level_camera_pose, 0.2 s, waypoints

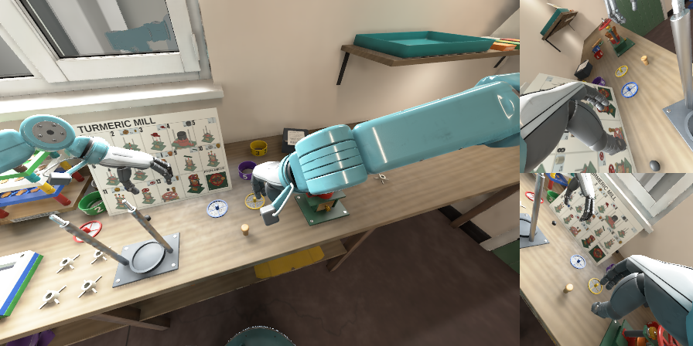R 17 332 240, 0 100 0, -51 0 86, 38, tips 15 21 124, 23 73 126, 6 73 125. L -314 380 331, 1 100 0, -87 1 -49, 72, tips 15 -5 124, 24 -92 125, 6 -92 125. Base. Head 0 45. Camera 523, 0 71 71, 100 0 0
R504583310500600500449500586038t500500500i500500500m500500500 L421595333501600500413501451072t500500500i500500500m500500500 B500500500 E500500

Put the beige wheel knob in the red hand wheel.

R498593311500600500450500587038 L415601335501600500413501451050t500487500i500513500m500512500
